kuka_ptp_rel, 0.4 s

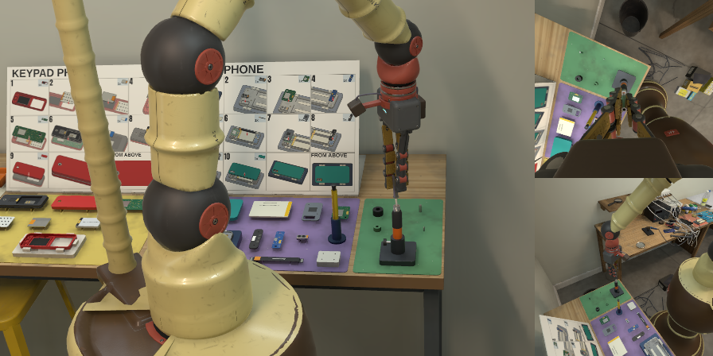R joints -16 9 29 101 1 42 30, 516 145 172, -2 0 -100, -25 -97 0, 7. Torso joints 255. Camera -351 -1052 1021, 39 78 -49, 87 -49 -10

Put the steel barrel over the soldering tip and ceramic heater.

PTP_REL {A1 -0.06, A2 0.93, A3 1.04, A4 0.06, A5 0.05, A6 -2.25, A7 0.01}
GRIP(35.6)
